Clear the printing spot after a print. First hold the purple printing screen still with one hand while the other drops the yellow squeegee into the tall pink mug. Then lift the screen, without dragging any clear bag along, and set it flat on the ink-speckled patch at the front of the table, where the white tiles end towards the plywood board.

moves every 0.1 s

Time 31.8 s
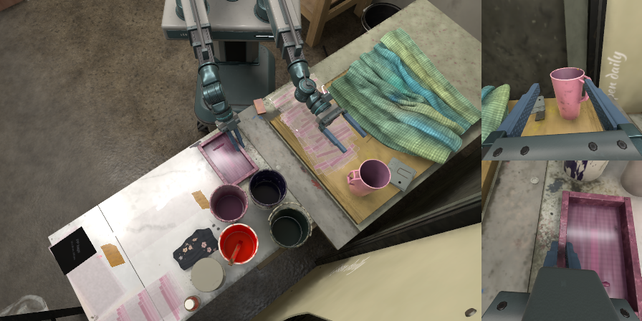C569 R499783371536579451419500441018e471733426 L593737356561505421421500439080e551733429

hold
hold
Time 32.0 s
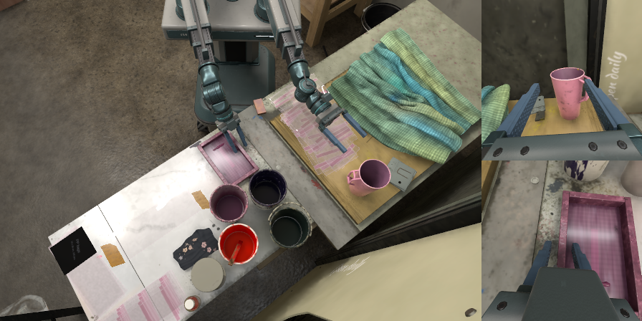C569 R499783371536579451419500441036e471733426 L593737356561505421421500439080e551733429

R500497501498500499500
R500492502496500497500
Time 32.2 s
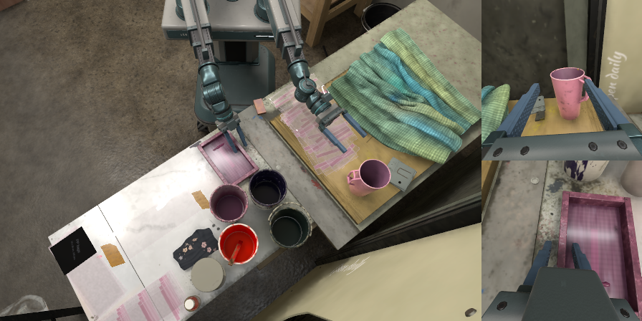C569 R499783371536579450419500441036e471733426 L593737356561505421421500439080e551733429

R499486502493500494500
R498479502489500492500
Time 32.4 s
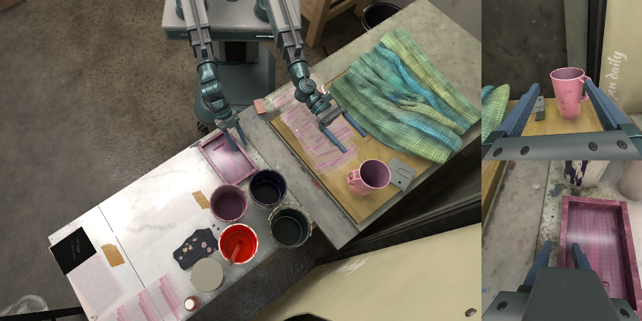C569 R499781371538576448419500441036e469733429 L593737356561505421421500439080e551733429

R498473506486500491540
R497470511485500490540
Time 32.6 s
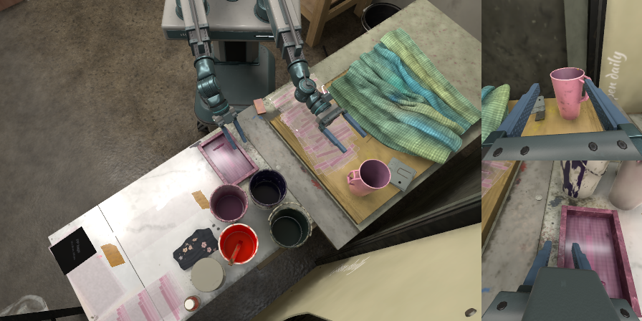C569 R498777371543569441419500441036e466733435 L593737356561505421421500439080e551733429

R495471513487500490540
R495476512490500492540
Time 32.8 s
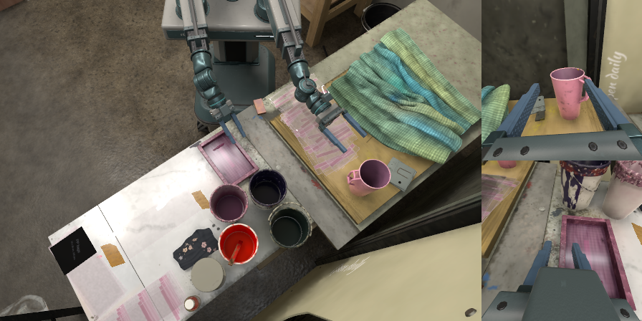C569 R497769375548556433419500441041e463733441 L593737356561505421421500439080e551733429

R497483509493500495539
hold
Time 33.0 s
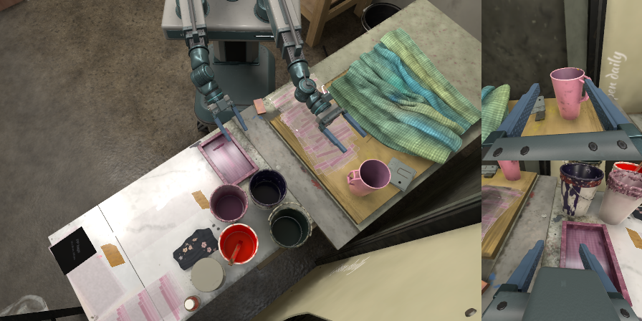C569 R497765377551551430419500441070e461733445 L593737356561505421421500439080e551733429

hold
R500498501
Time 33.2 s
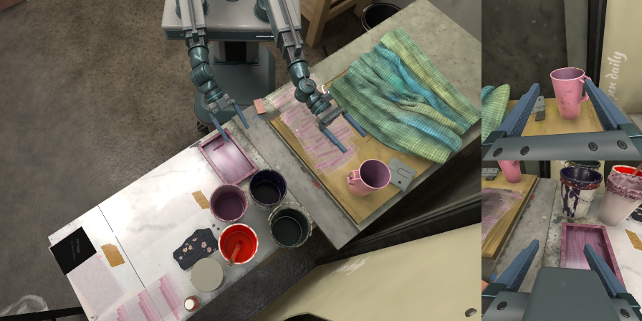C569 R497765377551550430419500441080e461733445 L593737356561505421421500439080e551733429

hold
hold
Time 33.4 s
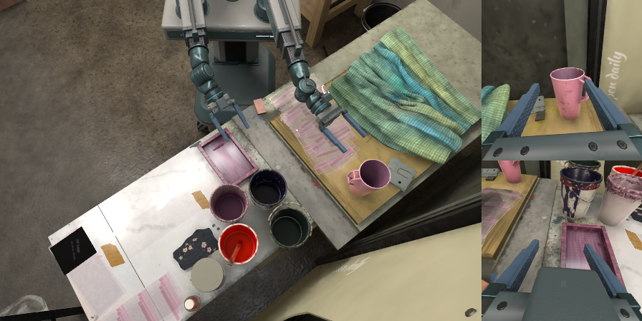C569 R497765377551550430419500441080e461733446 L593737356561505421421500439080e551733429

hold
hold
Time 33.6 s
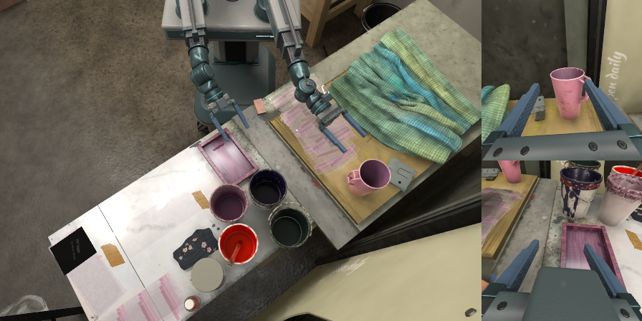C569 R497765377551550430419500441080e461733446 L593737356561505421421500439080e551733429

hold
hold
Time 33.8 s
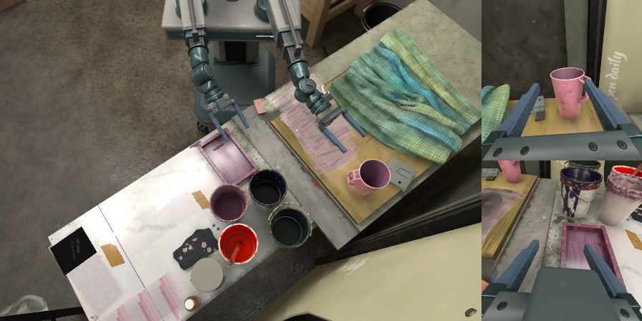C569 R497765377551550430419500441080e461733446 L593737356561505421421500439080e551733429

hold
hold
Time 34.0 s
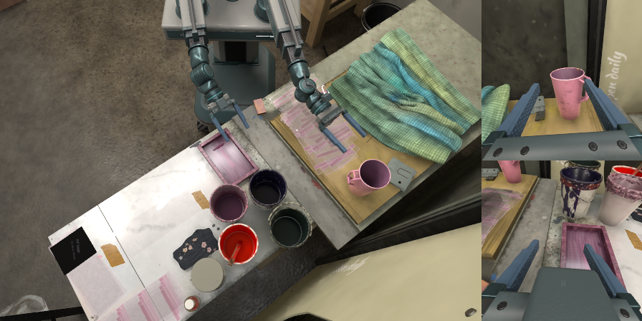C569 R497765377551550430419500441080e461733446 L593737356561505421421500439080e551733429

done
